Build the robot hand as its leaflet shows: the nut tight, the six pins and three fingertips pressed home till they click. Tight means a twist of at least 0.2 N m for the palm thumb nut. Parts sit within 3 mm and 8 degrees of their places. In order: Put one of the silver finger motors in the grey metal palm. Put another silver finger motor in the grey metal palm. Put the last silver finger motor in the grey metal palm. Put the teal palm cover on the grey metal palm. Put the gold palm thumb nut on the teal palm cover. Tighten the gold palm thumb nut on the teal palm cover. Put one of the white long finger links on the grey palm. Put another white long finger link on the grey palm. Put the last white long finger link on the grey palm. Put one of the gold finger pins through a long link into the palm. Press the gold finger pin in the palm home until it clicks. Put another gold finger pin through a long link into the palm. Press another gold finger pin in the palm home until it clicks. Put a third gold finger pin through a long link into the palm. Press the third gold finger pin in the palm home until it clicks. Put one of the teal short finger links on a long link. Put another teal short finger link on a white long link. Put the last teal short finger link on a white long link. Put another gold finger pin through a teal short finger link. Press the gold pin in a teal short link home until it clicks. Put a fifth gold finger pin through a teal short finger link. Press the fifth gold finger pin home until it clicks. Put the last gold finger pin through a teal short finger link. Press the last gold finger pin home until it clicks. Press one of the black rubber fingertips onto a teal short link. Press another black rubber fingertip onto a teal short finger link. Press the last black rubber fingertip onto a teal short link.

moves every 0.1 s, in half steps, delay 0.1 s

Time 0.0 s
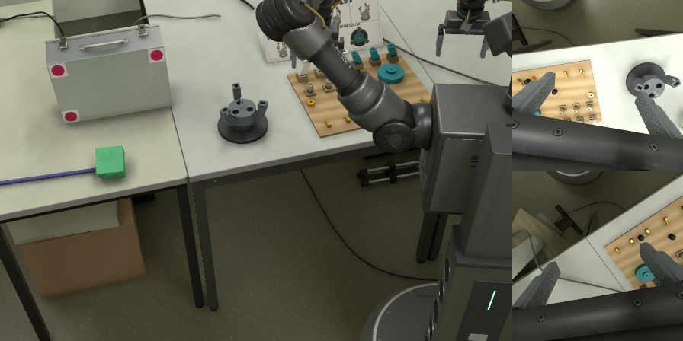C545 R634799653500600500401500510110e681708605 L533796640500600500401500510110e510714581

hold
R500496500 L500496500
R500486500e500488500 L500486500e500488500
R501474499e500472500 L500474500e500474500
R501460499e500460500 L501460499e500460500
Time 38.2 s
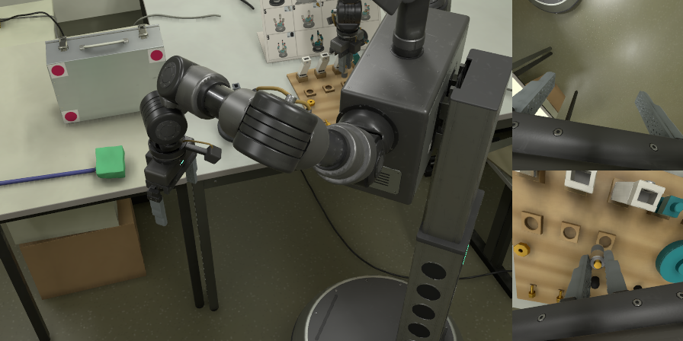C545 R560852710500600500570500571019e611748708 L455756482500600500458500409110e503674442

R408462445501482499500e417484509
R401468438500480497500
R394470437499480499500
R394470434500480500500
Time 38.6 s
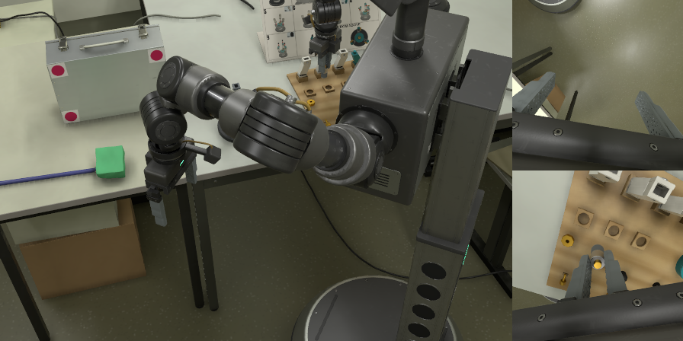C545 R541844699500600501561499579019e596745709 L455756482500600500458500409110e503674442

R394470434500480500500
R394470434500480500500
R393470435500480500500
R394472434500480500500e389480465
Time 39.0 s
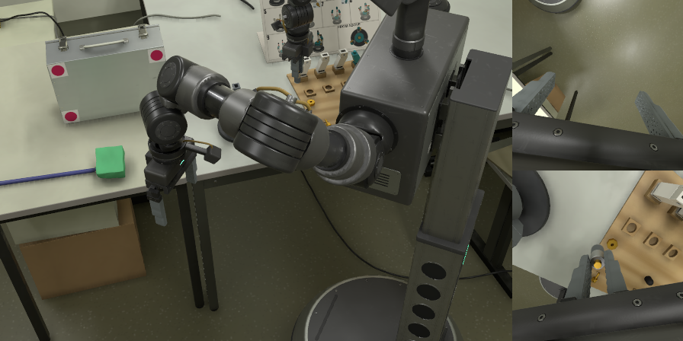C545 R520838685501600501549499587019e573743706 L455756482500600500458500409110e503674442

R396472435500480500500
R397476437500480500500
R403486440499480501500
R416504449499484501500
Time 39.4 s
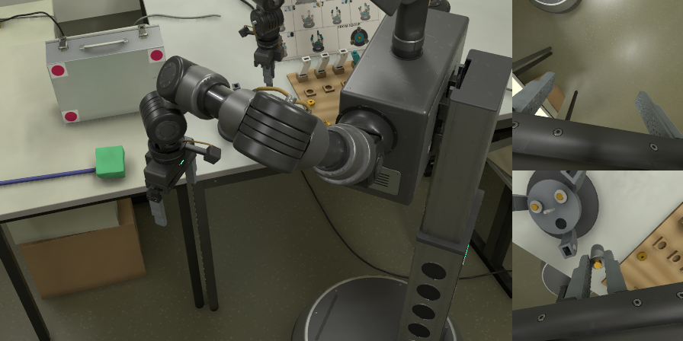C545 R501833674501600501537499593019e550740697 L455756482500600500458500409110e503674442

R433524460500488500500
R459538474500492500500
R477544486501494501500
R491540494
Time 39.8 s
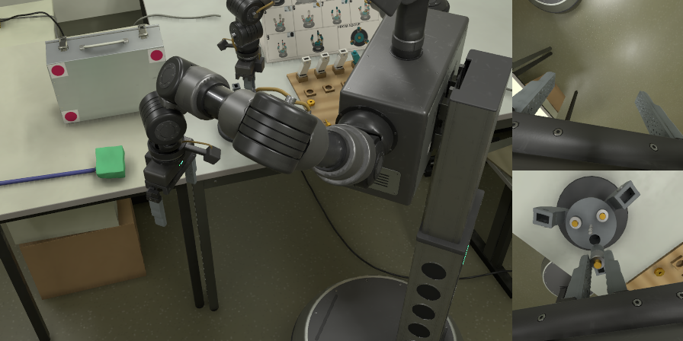C545 R486838665501600500528499596019e536743688 L454756482500600500458500409110e503674442

R499528499
R501514501
hold
R500500500
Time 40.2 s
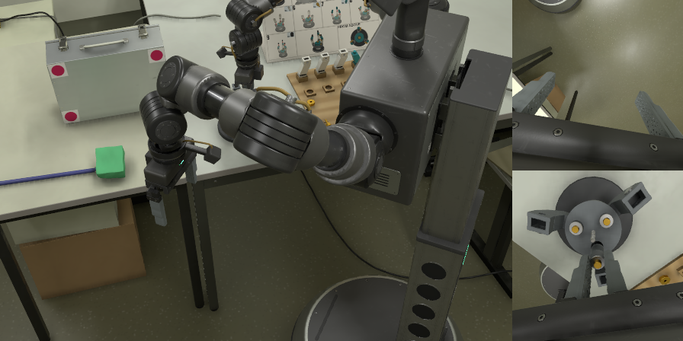C545 R485843665500600501527499596019e534747687 L455756482500600500458500409110e503674442

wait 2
R501502499
R501506499
R501510499499500499500
R500510500
R500510500
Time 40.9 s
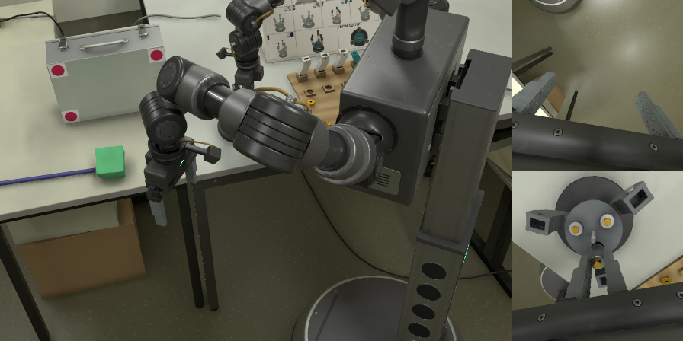C545 R485844665500600501527499596019e534748686 L455756482500600500458500409110e503674442

R500510500
R500510500
R500510500
R500510500
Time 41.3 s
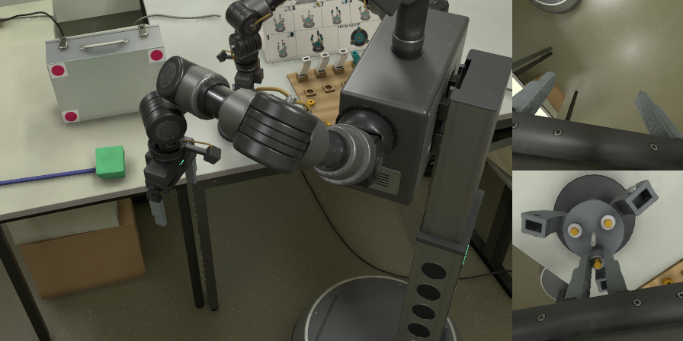C545 R485847665501600500527499596019e533749686 L455756482500600500458500409110e503674442

R500510500
R500510500
R500510500
R500510500
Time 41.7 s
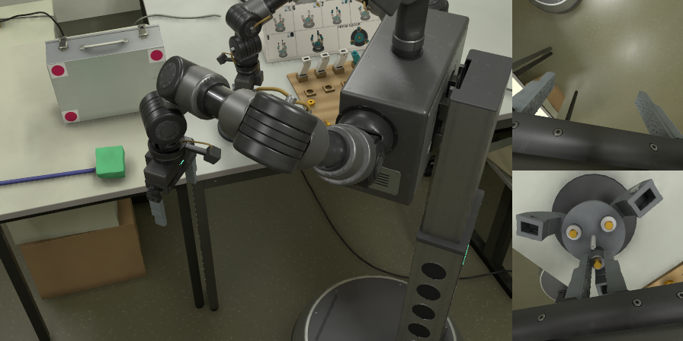C545 R485849665501600500527499596019e533751685 L455756482500600500458500409110e503674442

R500510500
R500510500
R500510500
R500510500
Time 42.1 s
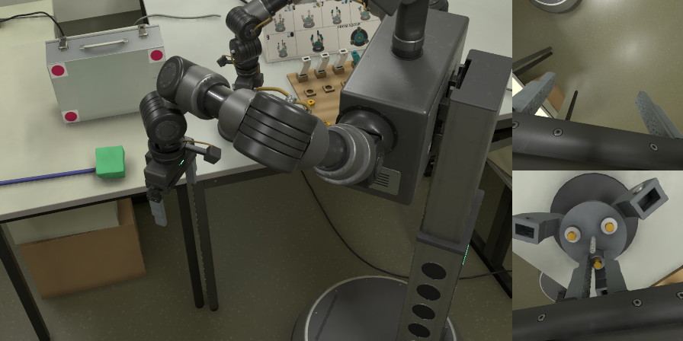C545 R485851665501600500527499596019e533752685 L455756482500600500458500409110e503674442

R500510500
R500510500
R500508500
hold
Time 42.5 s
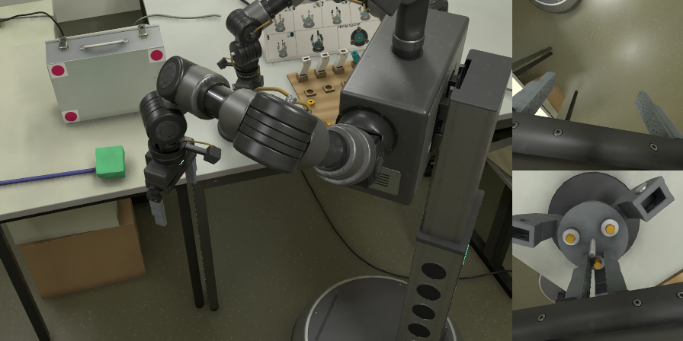C545 R485853665501600500527499596019e533754685 L455756482500600500458500409110e503674442

R500502500
hold
hold
R500502500500500500515
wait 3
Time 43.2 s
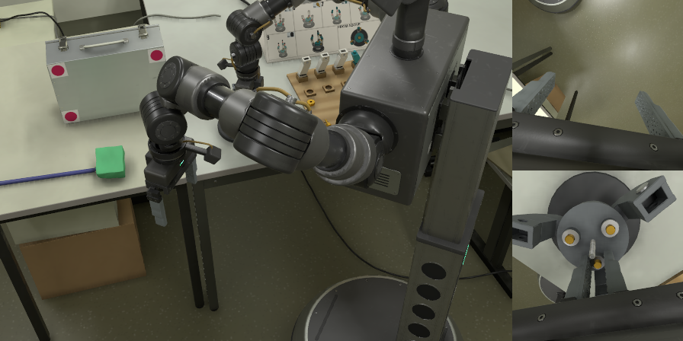C545 R485854665501600500527499596019e533754685 L455756482500600500458500409110e503674442

hold
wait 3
R500492497
R501478499
R504458501e507466510
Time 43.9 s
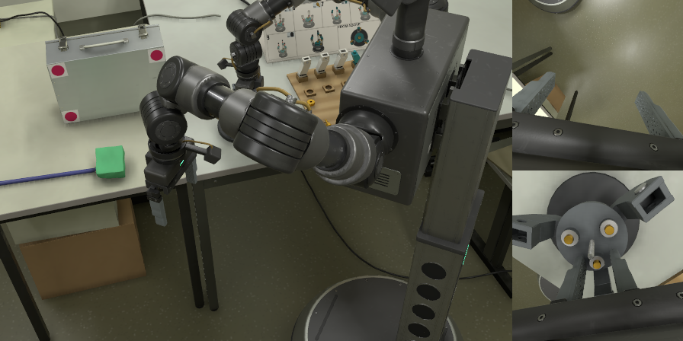C545 R485853665501600500527499596034e533754685 L455756482500600500458500409110e503674442

R511446505
R529442514500498500500
R551450525500498500522
R576468540500496500500
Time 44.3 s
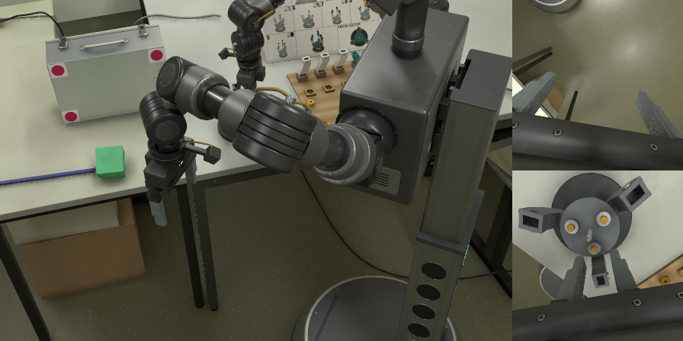C545 R487843666500600501527499596034e536746688 L454756482500600500458500409110e503674442

R596486551499494499500
R611502557499492499500
R616508559499492499500
R617514560500492500500
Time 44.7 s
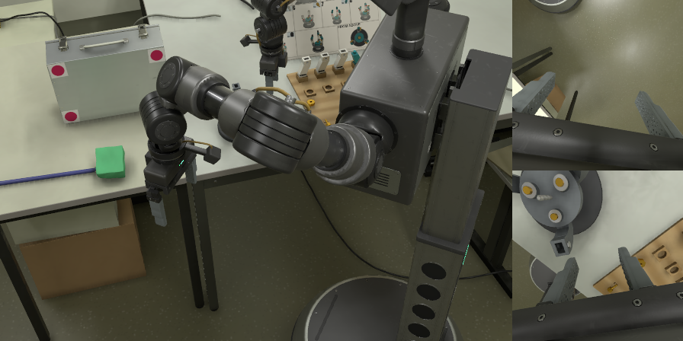C545 R506839675500600500523500597056e554743699 L455756482500600500458500409110e503674442

R616516559500494500500e621500539
R616516556500494500500e619498529
R614514557499492499500
R616514559499492499500
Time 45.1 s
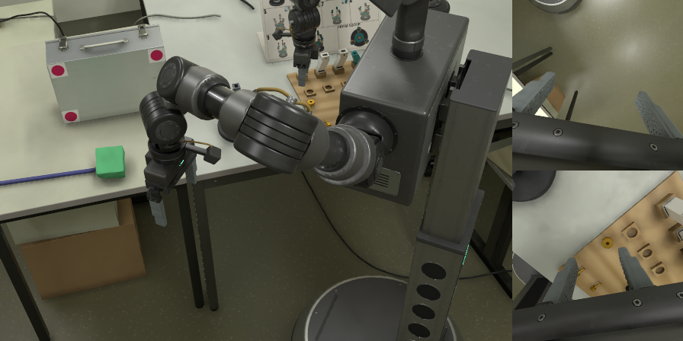C545 R530843687500600500518500598056e578744708 L455756482500600500458500409110e503675442

R616516559500492500500
R618516559500494500500
R614516557500494500500
R616516559500494500500
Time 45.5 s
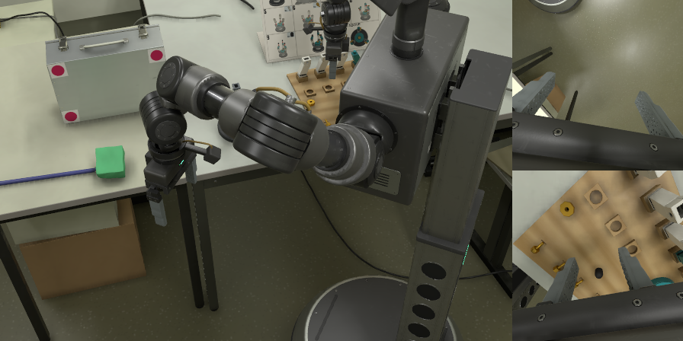C545 R554846699500600500513500599056e605745709 L455756482500600500458500409110e503674442

R614514557500492500500
R616514559500492500500
R614516557500492500500
R610520556500494500500
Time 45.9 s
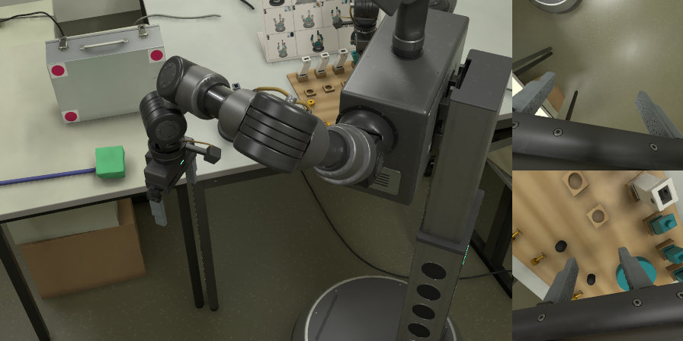C545 R577849711500600499507501600056e628746703 L455756482500600500458500409110e503674442

R600524549500494500500
R579528540501494499500
R557530530
R530528518
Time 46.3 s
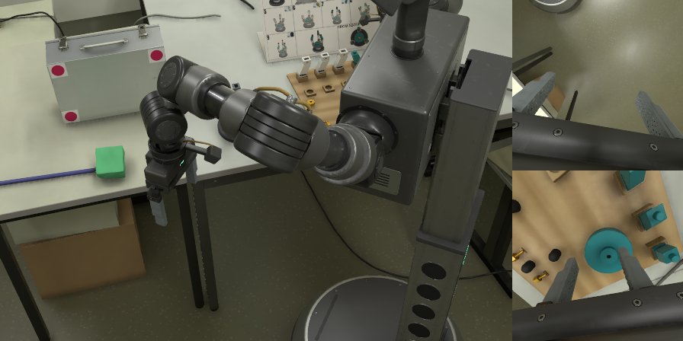C545 R598854721500600499503501600056e640746698 L455756482500600500458500409110e503674442

R513522507
R501512501
hold
hold
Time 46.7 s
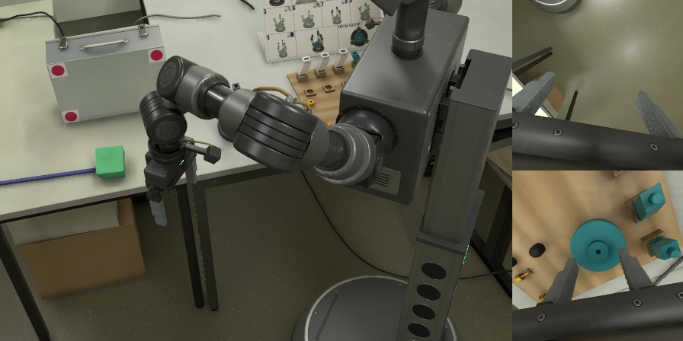C545 R602858723500600500502500600056e639746698 L455756482500600500458500409110e503674442

hold
R500508500
R500518500501498501500
R500528500
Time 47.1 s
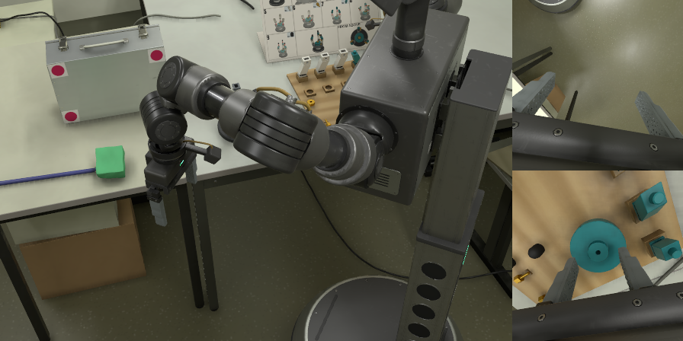C545 R602859723500600500503500600056e638746699 L455756482500600500458500409110e503674442

R499532501
R499526501
R500518500
hold
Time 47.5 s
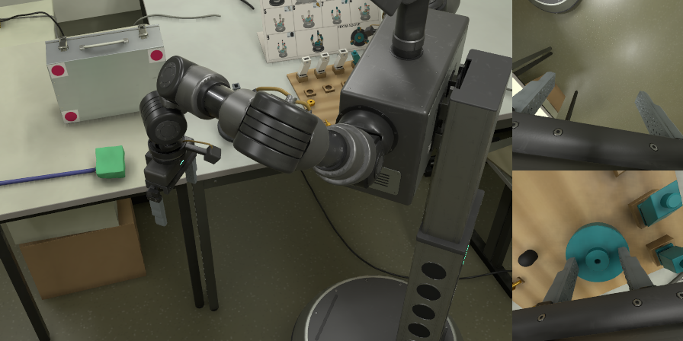C545 R602865723500600500502500600056e634747701 L455756482500600500458500409110e503674442

R501502499
hold
R500500500500500500460
R500500500500500500460
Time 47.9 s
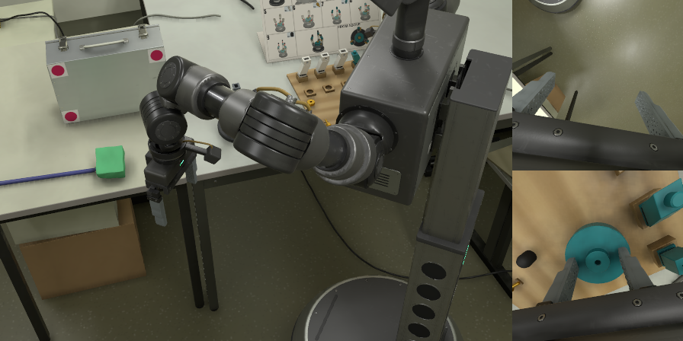C545 R602866723500600500502500600056e634747701 L455756482500600500458500409110e503674442

R500500500500500500460
R500500500500500500460
R500500500500500500461
hold
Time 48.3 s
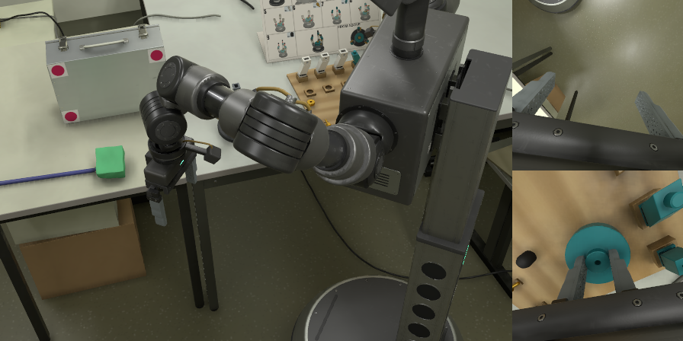C545 R602866723500600500502500600031e634747701 L455756482500600500458500409110e503674442

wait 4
R500490500
R499476499
R499456499
R494442497e532484487
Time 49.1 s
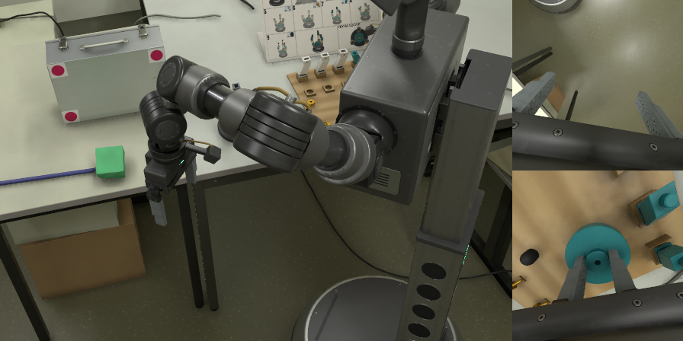C545 R602864723500600500502500600031e635747700 L455756482500600500458500409110e503674442

R477436489499496501500e522486491
R459438480499492499500
R433450469499486499500
R412462459500484500500
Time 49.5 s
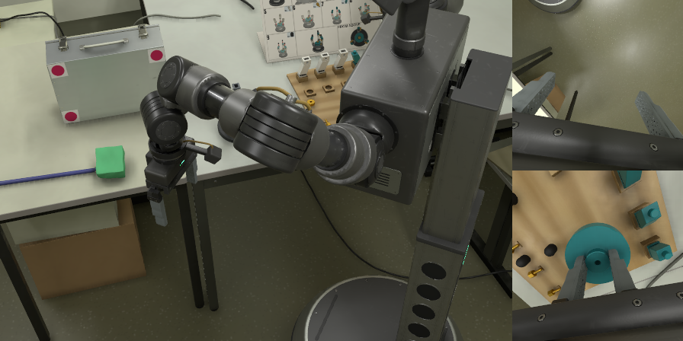C545 R598851721499600500499500600031e640744698 L455756482500600500458500409110e503674442

R394474451500480500500
R387478447500480500500
R386480445499480499500
R386480448500480500500
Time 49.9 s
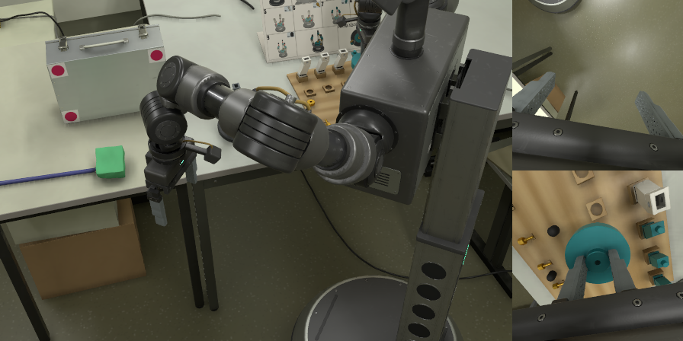C545 R575845711500600500484499599031e630745703 L455756482500600500458500409110e503674442

R384480447500478500500
R386480445500478500500
R384480444499478501500
R386480445499480501500
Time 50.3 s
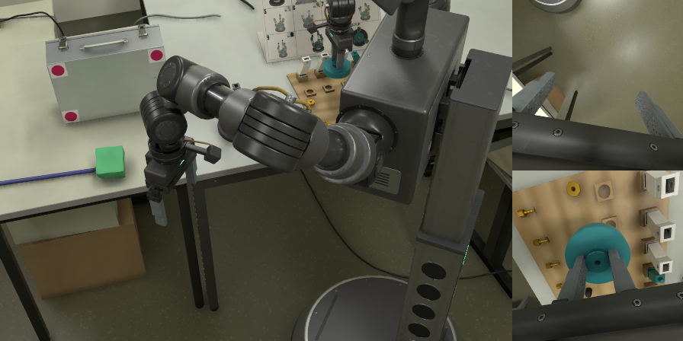C545 R551840700500600500469499595031e609747708 L455756482500600500458500409110e503674442

R387478447500480500500
R386478445500478500500e371478492
R384480444500478500500e367468483
R384478447500478500500e371462473
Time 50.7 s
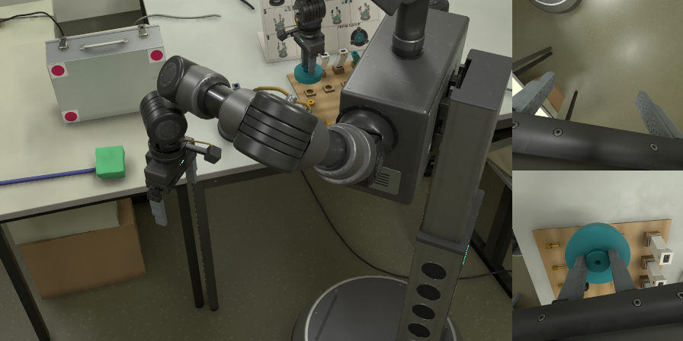C545 R528837689499600500455500589031e584746708 L455756482500600500458500409110e503674442

R387478447500480500500e381476465
R384480447500480500500e383482460
R389482445500480500500e387472450
R389480448500478503500e394466442
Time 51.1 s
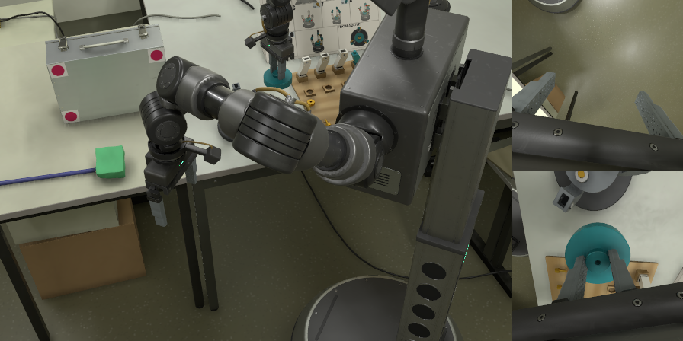C545 R504832678500600500443500582031e558741701 L455756482500600500458500409110e503674442

R394486451500480503500
R407496455500484500500
R431512464500488500500
R454520478501490501500
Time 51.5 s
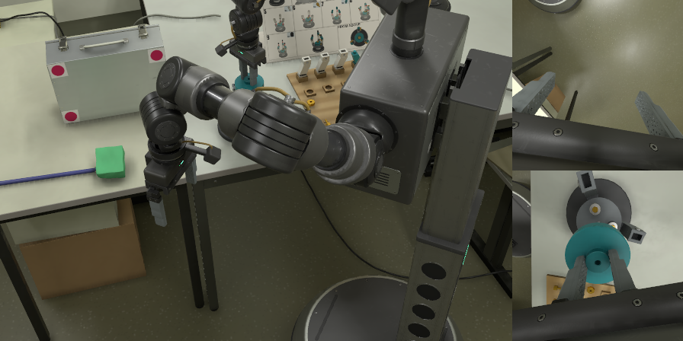C545 R483831668500600500432500574031e537737689 L455756482500600500458500409110e502674442

R477524492
R491520497
R500514500
hold
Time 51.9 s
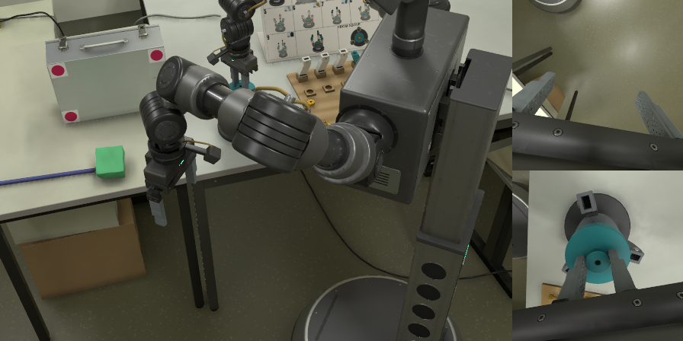C545 R479835666499600500430499571031e531740684 L455756482500600500458500409110e502674442

hold
hold
R500500500
R500504500
R500508500
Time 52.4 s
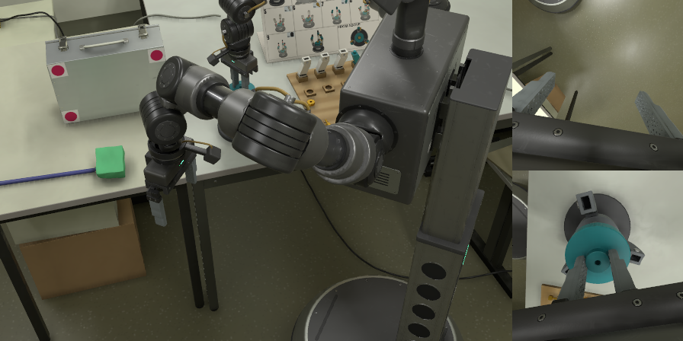C545 R479836666499600500430499572031e531740684 L455756482500600500458500409110e502674442

R500510500
R500512500
R500512500
R501512499
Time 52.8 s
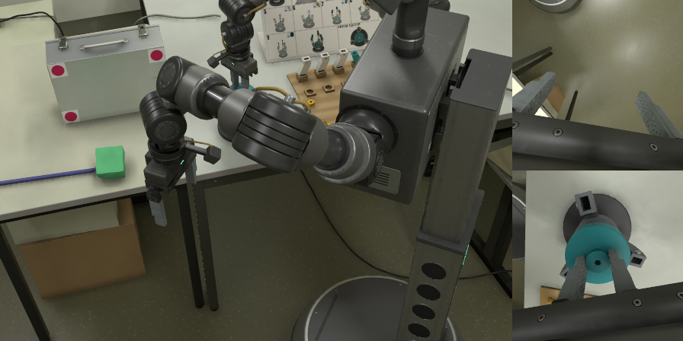C545 R479838666499600500430499572031e531741684 L455756482500600500458500409110e502674442

R501510499
R500510500
R499510501
R500512500
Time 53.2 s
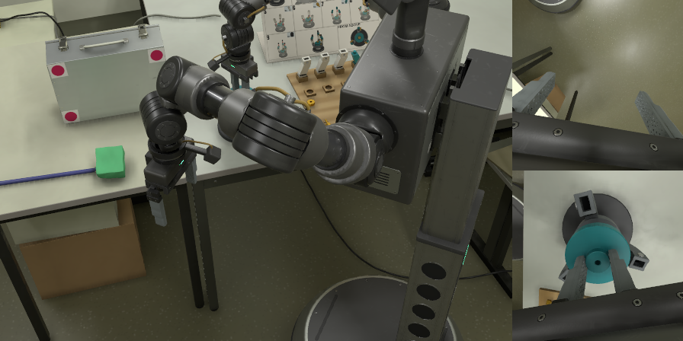C545 R479840666499600500430499572031e531743684 L455756482500600500458500409110e502674442

R500512500
R500512500
R501512501
R501512501
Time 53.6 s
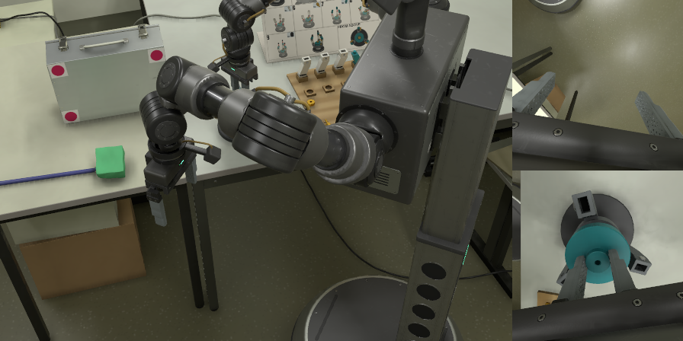C545 R479842666499600500430499572031e530745683 L455756482500600500458500409110e502674442

R500510500
R500510500
R501510499
R501512499
